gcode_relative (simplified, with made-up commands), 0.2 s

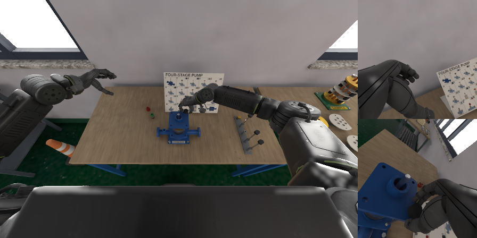R 535 -41 1028, 1 2 -100, 34 94 2, 35, tips 13 16 105, 20 63 106, 6 63 105, -8 34 51, -18 34 47. L 515 281 1244, 30 -50 -81, -94 0 -34, 65, tips 12 0 104, 18 -78 105, 3 -78 105, -11 -79 102, -23 -80 90. Base. Head 0 57. Camera 124 1 1588, 54 0 -84, 0 -100 0

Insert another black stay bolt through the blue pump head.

T1 G91 G1 X0.1 Y0.0 Z17.4
T1 M100 (middle) -0.9 -0.7 0.0
T1 M100 (ring) 0.1 0.3 1.4
